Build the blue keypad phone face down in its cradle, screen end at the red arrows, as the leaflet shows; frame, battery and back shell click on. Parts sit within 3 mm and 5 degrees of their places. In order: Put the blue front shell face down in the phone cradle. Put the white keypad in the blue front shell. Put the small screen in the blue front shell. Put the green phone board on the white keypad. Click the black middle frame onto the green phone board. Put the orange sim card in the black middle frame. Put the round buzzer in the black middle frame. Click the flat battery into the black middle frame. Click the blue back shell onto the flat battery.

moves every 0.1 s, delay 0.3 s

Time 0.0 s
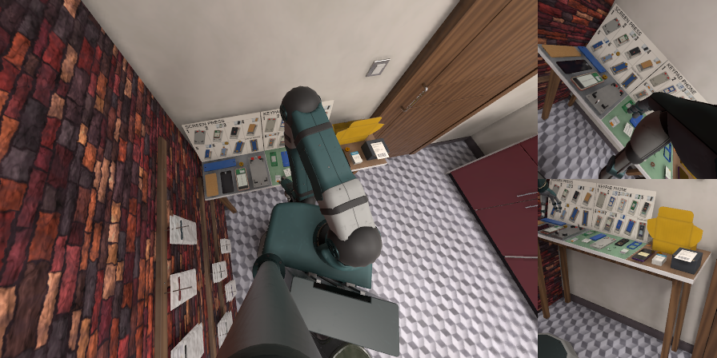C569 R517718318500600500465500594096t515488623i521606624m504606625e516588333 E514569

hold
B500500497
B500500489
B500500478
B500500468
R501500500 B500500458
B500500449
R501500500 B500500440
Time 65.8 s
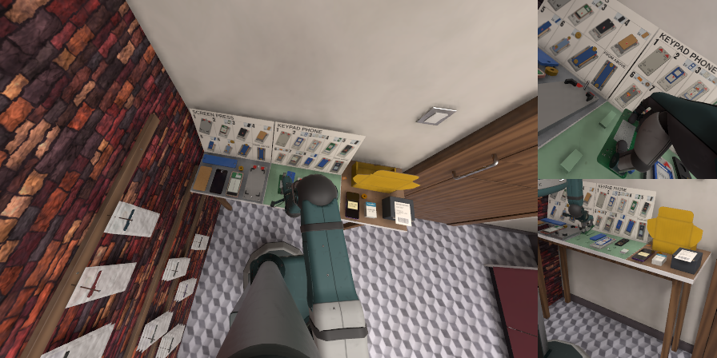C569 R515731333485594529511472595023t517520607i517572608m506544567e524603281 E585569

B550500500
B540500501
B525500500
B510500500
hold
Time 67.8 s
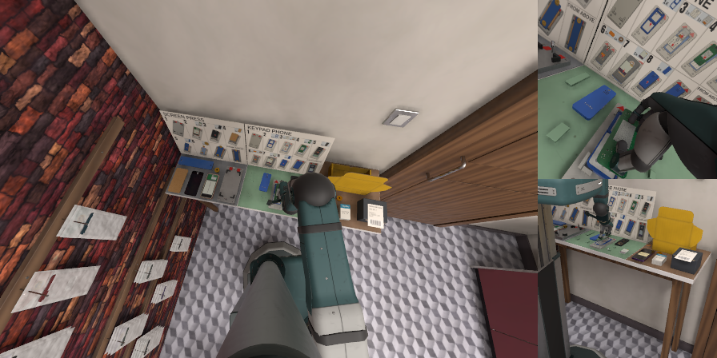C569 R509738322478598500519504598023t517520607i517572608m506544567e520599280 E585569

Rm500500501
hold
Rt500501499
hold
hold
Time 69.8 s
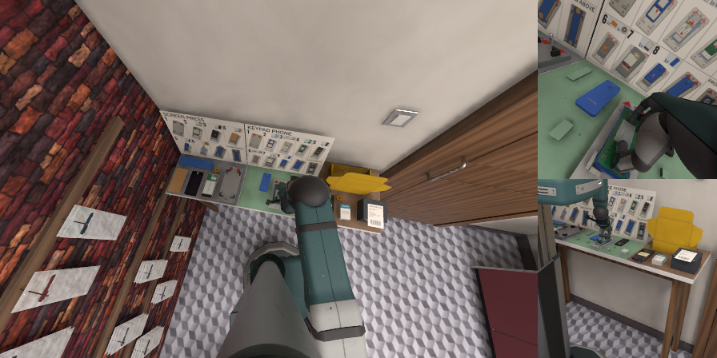C569 R508742323477597500520505598023t516520607i517572608m506544567e520604281 E585569

Rt500498500i500502500
R499500500t498496500i499505499
Rt499496500i499505500m500500501
R500500500t500498500m500500504
Ri500501500m500500505
Rt501500500m500500505
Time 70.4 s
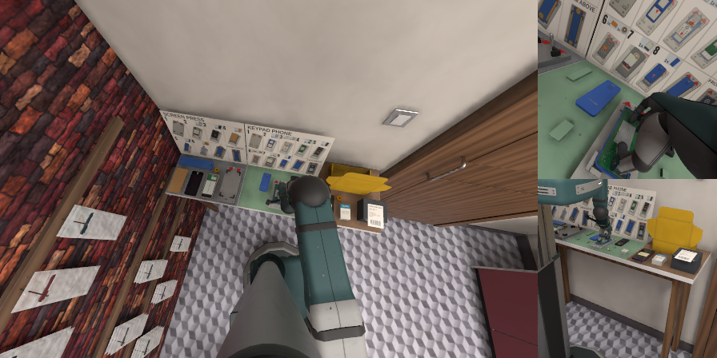C569 R508742323476597500520505598028t515517607i516576608m506544567e519604281 E585569

hold
Rm500500502
R500498500
R500496500
R500494499
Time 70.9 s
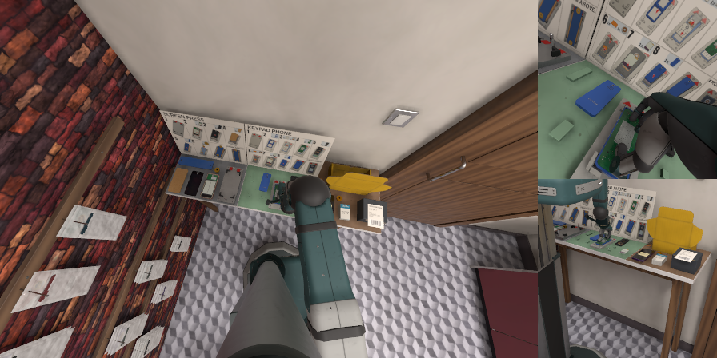C569 R508742323477597500520505598029t516516607i516577608m506544573e519604281 E585569

R500493499
R500495500
R500498500
hold
hold
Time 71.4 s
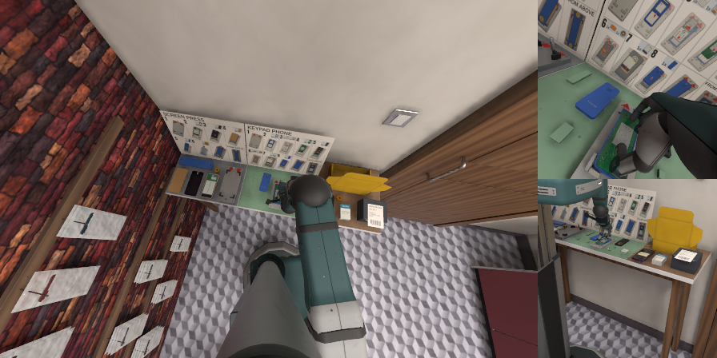C569 R508740323477597500520504598029t516516607i516577608m506544574e520601281 E585569

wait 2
R499492502504499500500t501512500i501488500
R499486504508497499500
R498488505511495497500i501492500
R497494506514494497500t501503500i500499500
R496497507516494497500t500498498i501495497m500500499
R497498507515495497500t500495500i500498500m500500501
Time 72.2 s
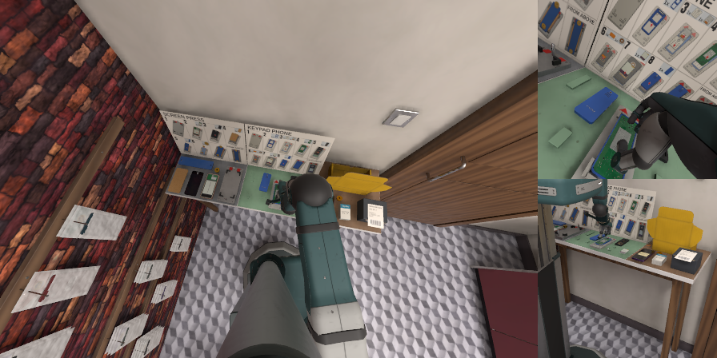C569 R508736325478597507517497598014t516526607i517567608m506544574e519599280 E585569

R498499505510497498500t500501500m500500501
Rm500500501
Rt501504500
Rt501507497i502492497m500500498
Rt500501500i500500499m499500500 B501500500
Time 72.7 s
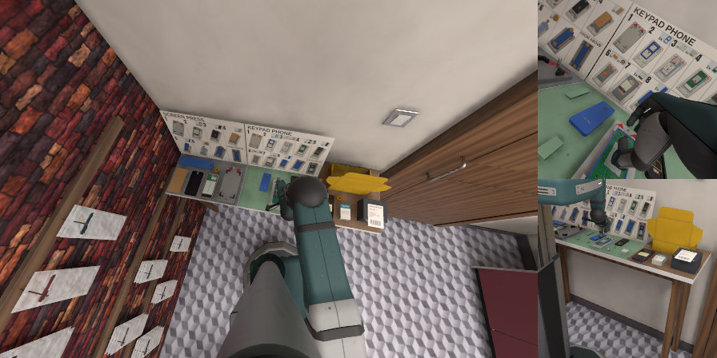C569 R506734329481594527508474596013t517526607i518565608m506543574e518605281 E585569

Ri500501500 B510500500
Rt500498501m500500501 B524500500
B539500500
B548500499
B550500499
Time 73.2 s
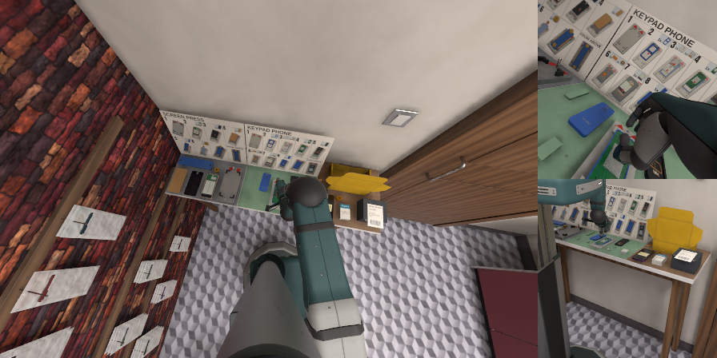C569 R507734329482594527508474596009t517530606i518563607m506543574e522605281 E585569

B544500500
B531500500
B515500500
hold
hold
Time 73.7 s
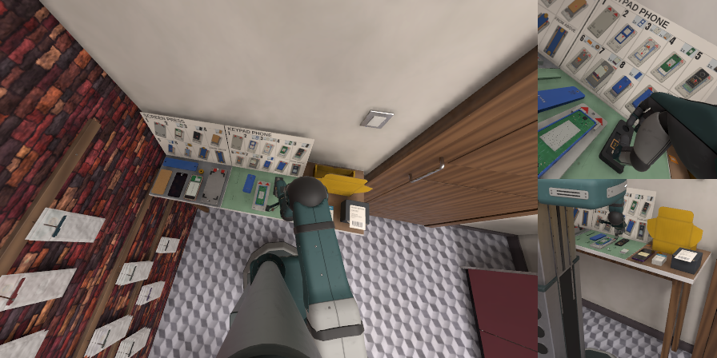C569 R506734329481594527508474596009t518530606i518564607m506543574e519605281 E585569

hold
hold
hold
hold
R498503510493501500500
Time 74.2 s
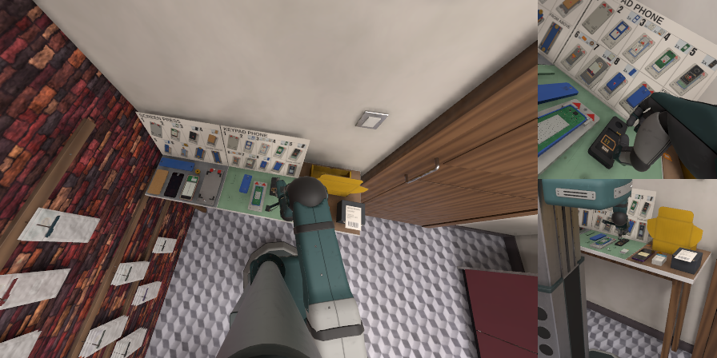C569 R506734329481594527508474596009t518530606i518564607m506543574e518605281 E585569

R497506520485503501500
R497507524482504502500
R497508522484504501500
R498511514490502501500
R500514505496501500500
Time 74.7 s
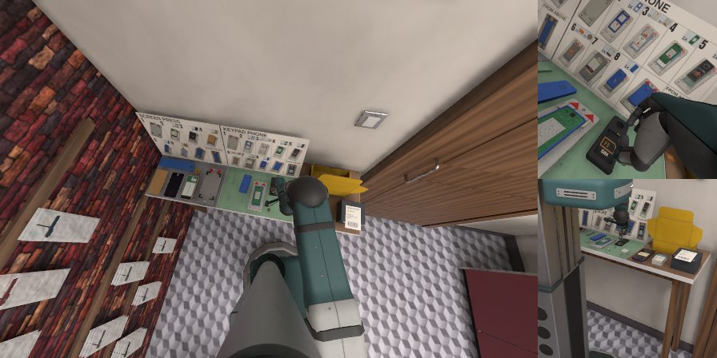C569 R505737334480597514511488599009t518530606i518564607m506543574e518603281 E585569

R501510501
hold
hold
hold
hold
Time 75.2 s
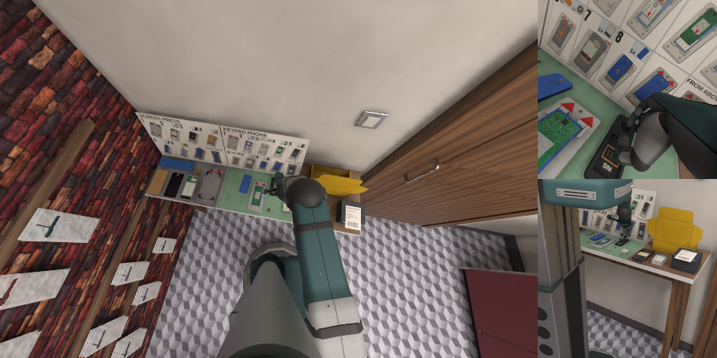C569 R505742339480598502514500599009t518530606i518564607m506543574e518607281 E585569

R499504499
R499507498
R499507499
R500505500
R500505499
R500505500
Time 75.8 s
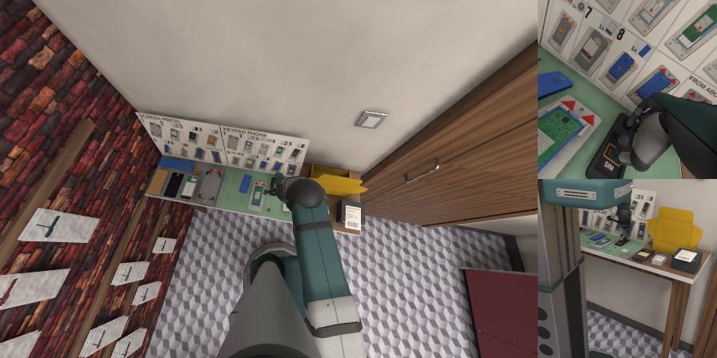C569 R504744338480598503514500599009t518530606i518564607m506543574e518610281 E585569

R500503500
hold
R500501499500500500500i499501501
hold
hold
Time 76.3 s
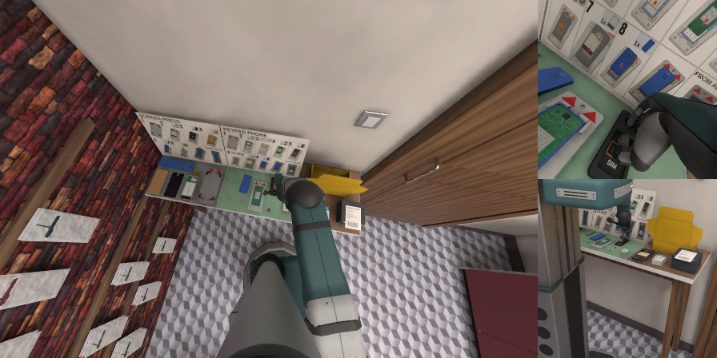C569 R504746338480598503514500599009t518530606i518564607m506543574e518611281 E585569

Rt500505500i501495500
R500500500
Ri501495500
Rt500501500i500495500
Rt500497500i500495500
R500500500t500498499i500499499
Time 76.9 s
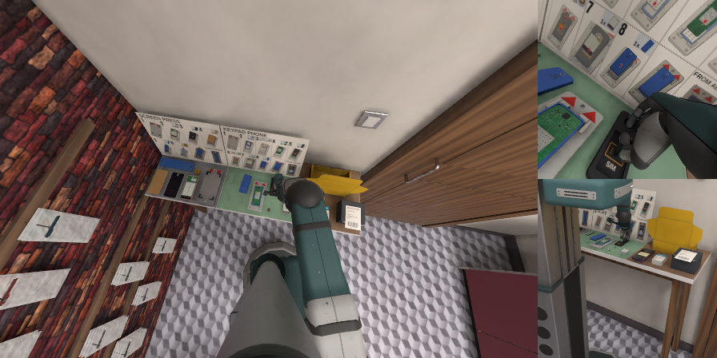C569 R504746338480598503514500599004t518533607i518561608m506543574e518611281 E585569

Rt500502498i500498498m500500499
Rt501505498i501497497m500500497
Ri501496498
Rt500505498i501494497m500500497
Rt500504498m500500497
Ri501494498m500500497
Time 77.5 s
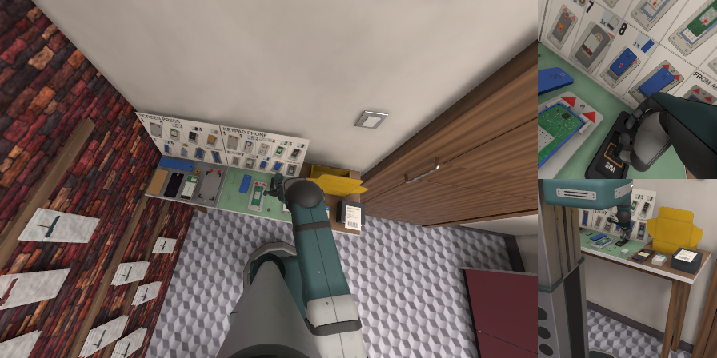C569 R505746338480598503514500599004t518533606i518559608m506544572e518611281 E585569

Rm500500497
R500500500
Rm500500497
R500498500
R500494499m500500497
